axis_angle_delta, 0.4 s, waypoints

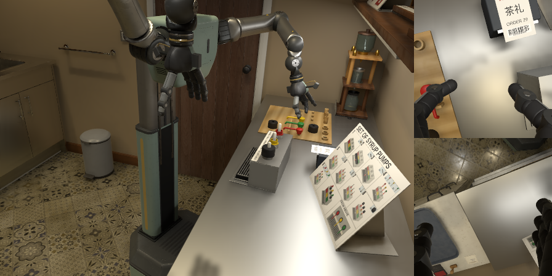R 449 -499 1320, 0 0 -100, 0 100 0, 126, tips 0 -75 145, 23 74 147, 0 74 147, -23 74 147. L 514 314 1054, 34 -2 -94, -4 -100 1, 65, tips 0 42 145, 23 -101 130, 0 -41 146, -23 -101 130. Base. Camera 974 -1141 1626, -51 74 -44, 82 58 3

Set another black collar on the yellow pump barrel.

right position: 0.0 0.1 0.0
left position: -0.4 14.4 -3.7; rotation: 0.02 0.01 1.00 9.9; gripper: 6.6; thumb: 0.0 0.0 0.0; index: 0.0 -0.1 -0.1; middle: 0.0 0.0 0.0; ring: 0.0 -0.1 -0.1
base: 0.0 0.0 0.0
